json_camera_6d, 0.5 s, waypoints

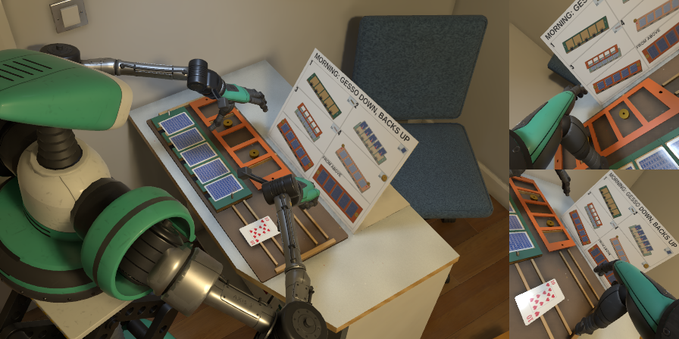R 92 99 1524, -1 66 75, 51 -64 58, 96, tips 15 -12 123, 24 106 124, 6 106 125, -10 40 66, -21 39 59. L -45 -133 1739, 0 68 74, -87 36 -33, 96, tips 15 36 106, 21 -129 107, 4 -130 108, -12 -131 104, -31 -125 84. Base. Camera 2099, 1 -67 -74
{"right": {"position": [0.092, 0.099, 1.524], "rotation": [-0.858, -0.391, 0.332, 0.513, -0.637, 0.576], "gripper": 0.096, "thumb": [0.015, -0.012, 0.123], "index": [0.024, 0.106, 0.124], "middle": [0.006, 0.106, 0.125], "ring": [-0.010, 0.040, 0.066], "little": [-0.021, 0.039, 0.059]}, "left": {"position": [-0.045, -0.133, 1.739], "rotation": [0.493, 0.641, -0.589, -0.870, 0.362, -0.334], "gripper": 0.096, "thumb": [0.015, 0.036, 0.106], "index": [0.021, -0.129, 0.107], "middle": [0.004, -0.130, 0.108], "ring": [-0.012, -0.131, 0.104], "little": [-0.031, -0.125, 0.084]}, "base": [0.000, 0.000, 0.000]}

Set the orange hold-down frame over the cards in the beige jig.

{"right": {"position": [0.092, 0.099, 1.522], "rotation": [-0.858, -0.386, 0.338, 0.513, -0.640, 0.573], "gripper": 0.096, "thumb": [0.015, -0.012, 0.123], "index": [0.023, 0.105, 0.125], "middle": [0.006, 0.106, 0.126], "ring": [-0.010, 0.040, 0.066], "little": [-0.022, 0.038, 0.059]}, "left": {"position": [-0.046, -0.133, 1.737], "rotation": [0.492, 0.641, -0.589, -0.870, 0.363, -0.332], "gripper": 0.096, "thumb": [0.015, 0.037, 0.106], "index": [0.021, -0.129, 0.108], "middle": [0.004, -0.130, 0.109], "ring": [-0.012, -0.131, 0.104], "little": [-0.031, -0.125, 0.083]}, "base": [0.009, 0.001, 0.046]}
